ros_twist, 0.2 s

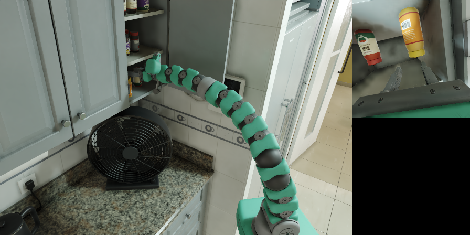R 550 -625 1563, 79 -60 -13, 60 80 1, 50. Camera 593 637 2040, -18 -85 -50, -98 19 4

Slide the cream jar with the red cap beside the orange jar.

twist: {linear: {x: -0.103, y: -0.144, z: -0.008}, angular: {x: 0.07, y: 0.02, z: -0.19}}
gripper: {position: 0.062}
